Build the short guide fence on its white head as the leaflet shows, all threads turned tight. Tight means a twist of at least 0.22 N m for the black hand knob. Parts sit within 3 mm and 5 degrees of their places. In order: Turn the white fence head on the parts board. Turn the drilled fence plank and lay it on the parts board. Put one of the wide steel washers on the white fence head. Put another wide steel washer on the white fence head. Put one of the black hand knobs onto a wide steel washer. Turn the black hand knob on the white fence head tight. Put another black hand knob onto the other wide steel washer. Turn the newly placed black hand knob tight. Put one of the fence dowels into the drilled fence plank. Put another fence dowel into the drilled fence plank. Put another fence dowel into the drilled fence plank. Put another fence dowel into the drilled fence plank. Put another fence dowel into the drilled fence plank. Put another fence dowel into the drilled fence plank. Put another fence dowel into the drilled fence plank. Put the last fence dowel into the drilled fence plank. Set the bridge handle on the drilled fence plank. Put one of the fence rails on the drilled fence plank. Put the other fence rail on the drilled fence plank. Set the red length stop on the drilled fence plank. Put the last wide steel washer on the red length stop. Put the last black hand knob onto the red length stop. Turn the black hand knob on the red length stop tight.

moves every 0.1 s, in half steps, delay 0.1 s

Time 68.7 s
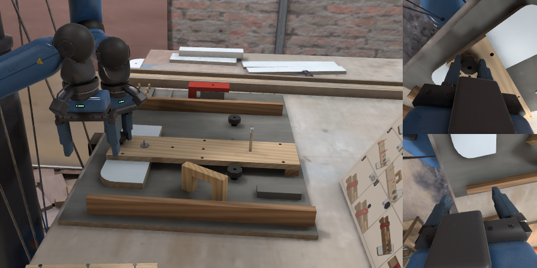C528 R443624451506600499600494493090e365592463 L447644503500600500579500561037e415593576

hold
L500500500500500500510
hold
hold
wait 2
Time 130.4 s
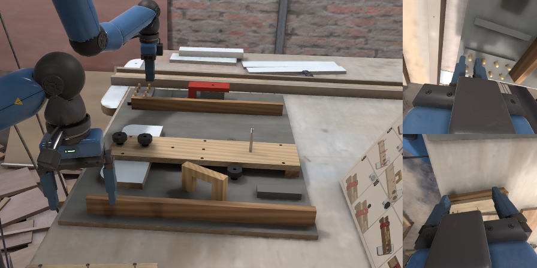C528 R448624407506600500599494509090e369592407 L457644615500600500501500400020e424588542

L500500500
L502504499
L504510499
L503530497
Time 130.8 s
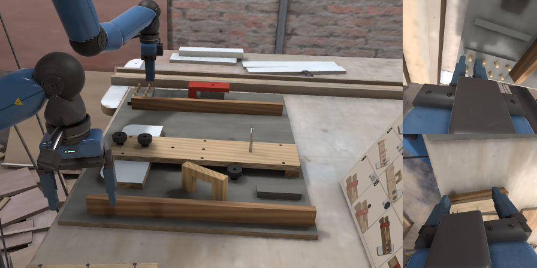C528 R448624407506600500599494509090e369592407 L457645615500600500501500400020e424588542

L501544498
L500530500
L500508500499500498480
L500500500
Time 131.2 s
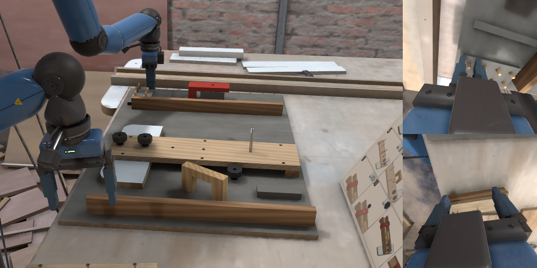C528 R448624407506600500599494509090e369592407 L457651614500600500501500400020e424588542

hold
hold
hold
hold
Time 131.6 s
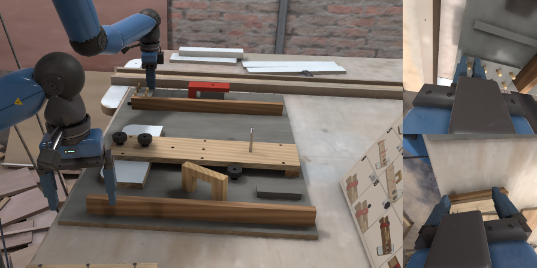C528 R448624407506600500599494509090e369592407 L457651614501600500501500400008e424588542

L500498500
L500486500
L501472498
L514460479
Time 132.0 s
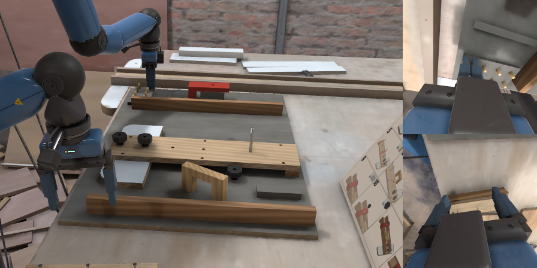C528 R448624407506600500599494509090e369592407 L457649614501600500501500400007e424588541

L533456456
L554464431
L570474414
L571478403
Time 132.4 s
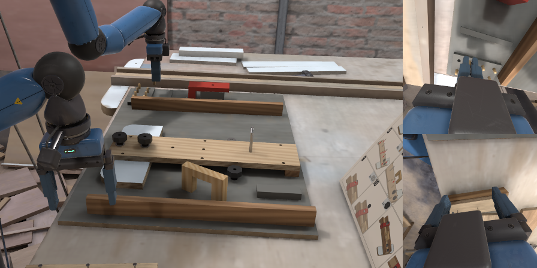C528 R448624407506600500599494509090e369593407 L466641603500600500501500400007e424590534

L566480400
L558484396498498501500
L550490390
L538496384
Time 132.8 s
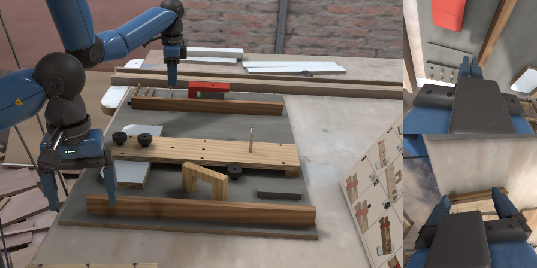C528 R448624407506600500599494509090e369592407 L480636580500600501502501400007e423592524

L524500382499498498500
L509504380
L495506380
L475504384
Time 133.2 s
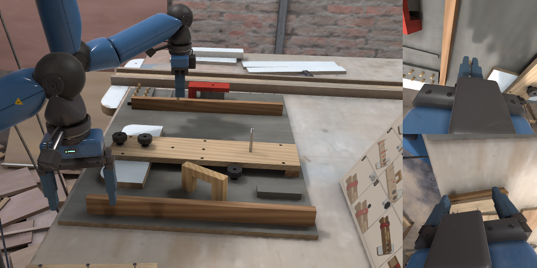C528 R448624407506600500599494509090e369593407 L484637554500600501503501400007e414594514

L457504388498498501500
L439506395
L426506403
L419504414
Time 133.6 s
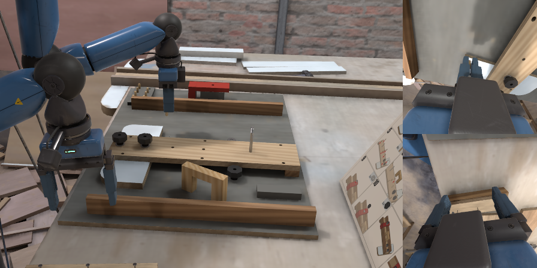C528 R448624407506600500599494509090e369593407 L473637530500600501504501400007e394593508

L416506425498498501500
L431506446
L453504464
L476502482
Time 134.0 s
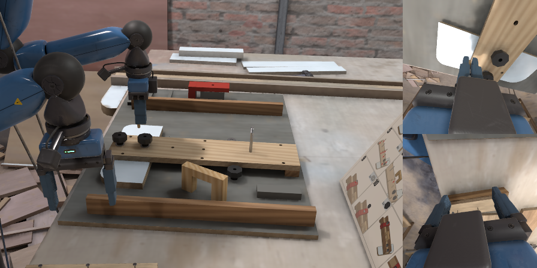C528 R448624407506600500599494509090e369592407 L457638516500600501505501400007e377588510

hold
hold
hold
L495510497
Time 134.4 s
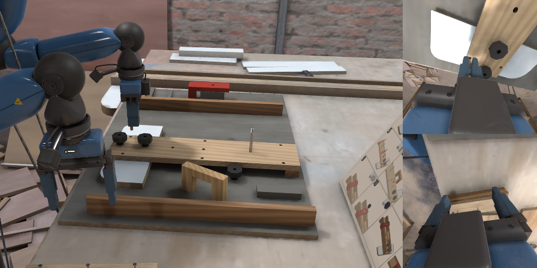C528 R448624407506600500599494509090e369592407 L455638514500600500505500400007e376587510

L493518496
L495516497
L498512499
L500510500
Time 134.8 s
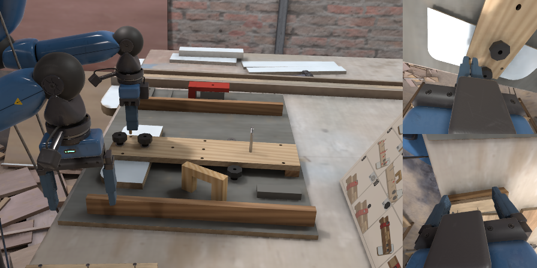C528 R448624407506600500599494509090e369592407 L454642514500600500505500400007e375587510

L500510500
L500508500
L500508500
hold
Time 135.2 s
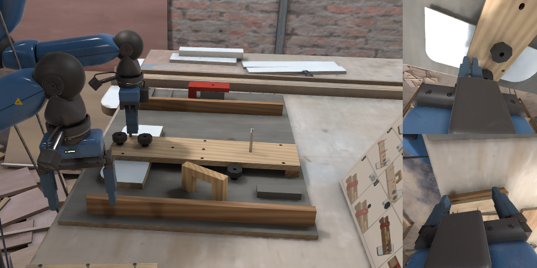C528 R448624407506600500599494509090e369592407 L454644514500600500505500400007e375587510

hold
hold
L500506500
L500510500499500498513
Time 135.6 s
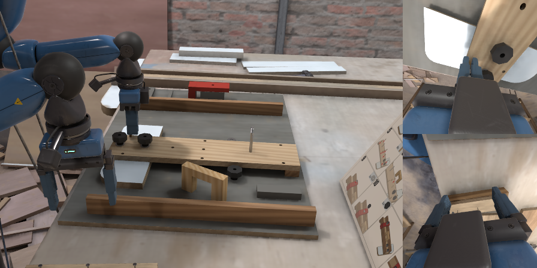C528 R448624407506600500599494509090e369592407 L454645514500600500505500400007e375587510

L500508500
L500502500500500500500
hold
hold
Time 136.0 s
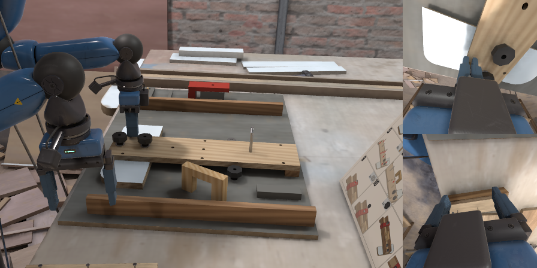C528 R448624407506600500599494509090e369592407 L454646514500600500505500400018e374587510

hold
L500496500
L500476500
L503456503
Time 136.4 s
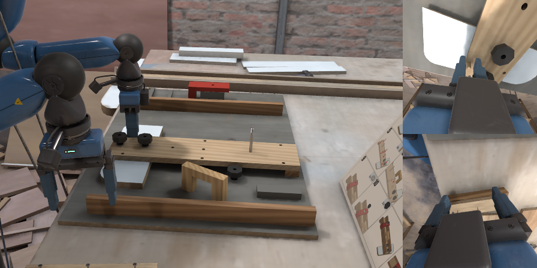C528 R448624407506600500599494509090e369592407 L454643514500600500505500400020e374587510

L527454521
L557466541
L579484559
L590500575
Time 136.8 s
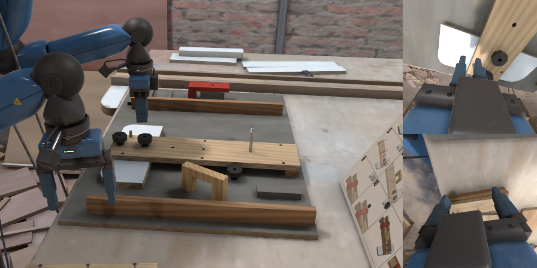C528 R448624407506600500599494509090e369592407 L465636522501600500505500400020e388591508

L585506587500502500500
L572506597
L552506608502502499500
L531506614
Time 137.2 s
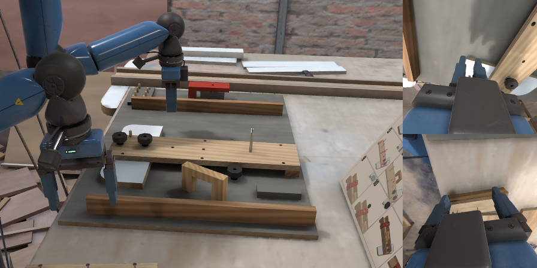C528 R448624407506600500599494509090e369592407 L482638543500600499503499400020e410594512

L509508619502502499500
L491508620
L473508617
L458508615
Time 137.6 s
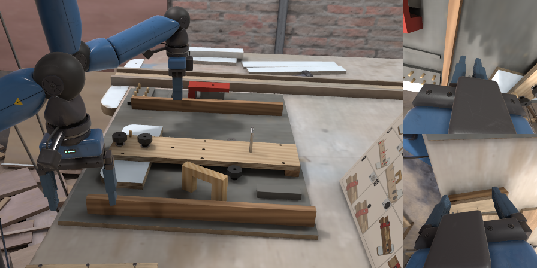C528 R448624407506600500599494509090e369592407 L481639570500600499503499400020e420593520

L444508609502502501500
L435508602
L427510598
L426514592
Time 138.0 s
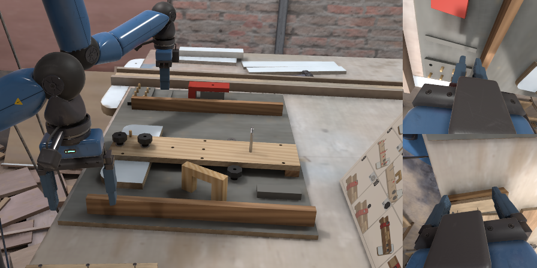C528 R448624407506600500599494509090e369592407 L467641593500600499502499400020e422592528

L437528574
L453540552
L475540527
L492536507502502499500
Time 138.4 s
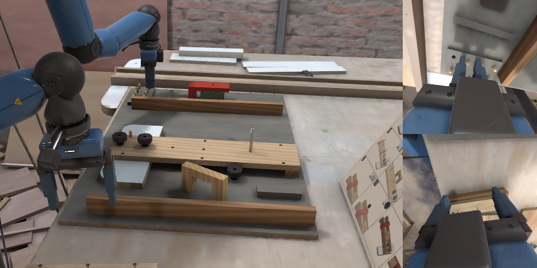C528 R448624407506600500599494509090e369592407 L457648606500600499502499400020e421591534

L499522498
hold
hold
hold
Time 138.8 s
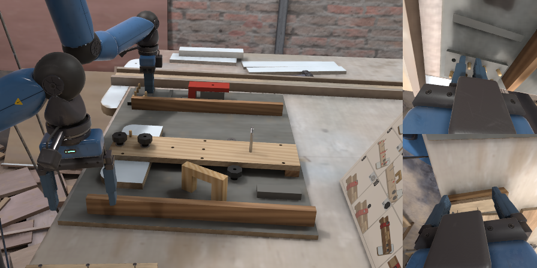C528 R448624407506600500599494509090e369592407 L457651605501600500501500400020e421591534

L500500500500500500480
hold
hold
hold
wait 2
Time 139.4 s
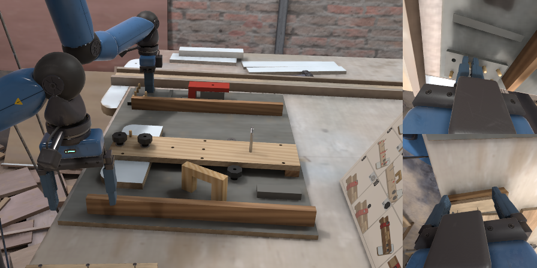C528 R448624407506600500599494509090e369592407 L457651605501600500501500400007e421591534

L500498500
L500486500
L501470496
L510452478
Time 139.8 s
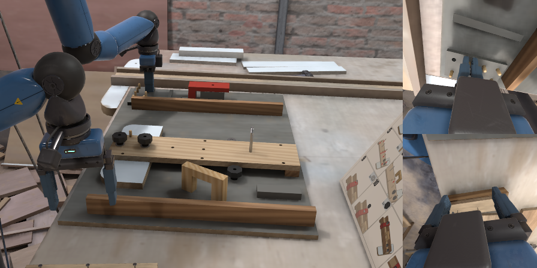C528 R448624407506600500599494509090e369592407 L457649605501600500501500400007e421591533

L522440456
L535446424
L546462398
L548478385498498501500
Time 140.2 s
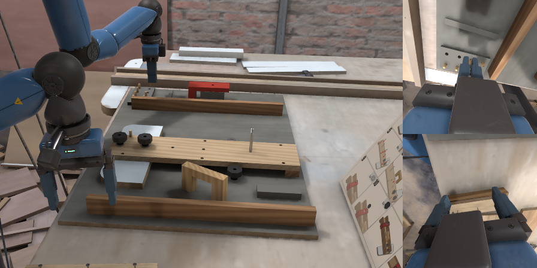C528 R448624407506600500599494509090e369592407 L463638593501600501501501400007e419593525

L545488380
L538494378
L531496375
L522494374
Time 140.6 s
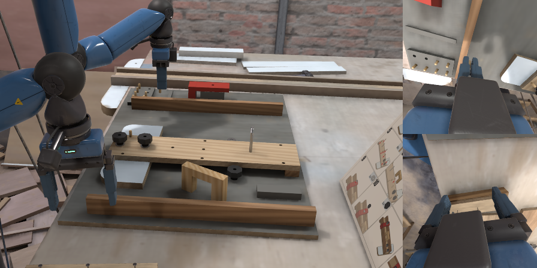C528 R448624407506600500599494509090e369592407 L472635566500600501502501400007e412594513

L513492371
L502492370
L492492371
L480492374
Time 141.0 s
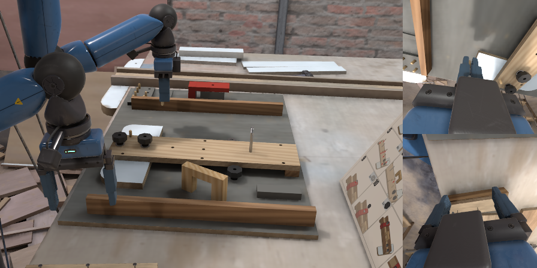C528 R448624407506600500599494509090e369593407 L473633538500600501502501400007e400593508

L470492375
L459494379
L447498382
L441510390498498501500
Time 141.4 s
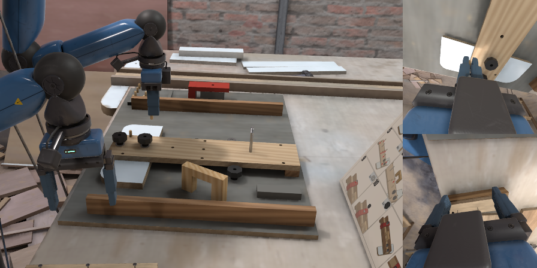C528 R448624407506600500599494509090e369593407 L466631511500600501502501400007e386591514

L441524403
L453534429
L468536457
L483522480
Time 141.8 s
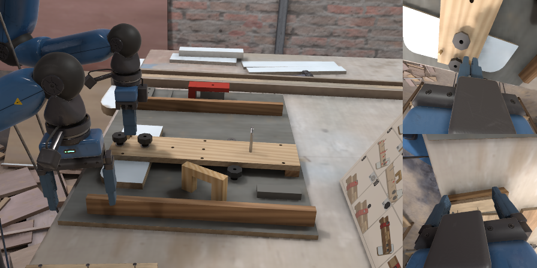C528 R448624407506600500599494509090e369593407 L454638492500600501503501400007e382588525

hold
hold
hold
L498512499
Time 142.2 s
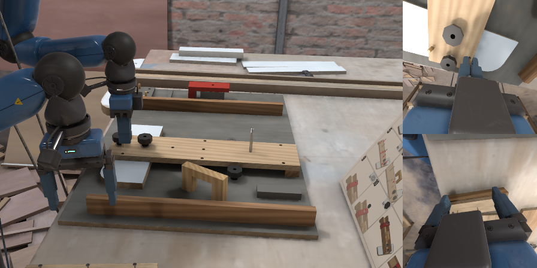C528 R448624407506600500599494509090e369592407 L453638491500600500503500400007e382588526

L495522497
L495518497
L499512498
L500510500
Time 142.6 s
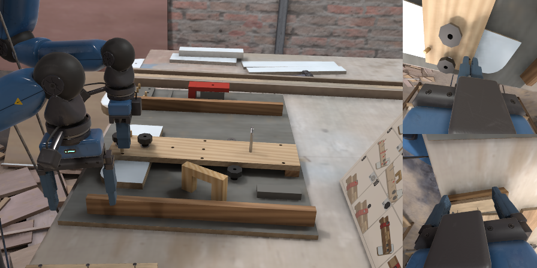C528 R448624407506600500599494509090e369592407 L452642491500600500503500400007e381588527

L500508500
L500508500
L500510500
hold
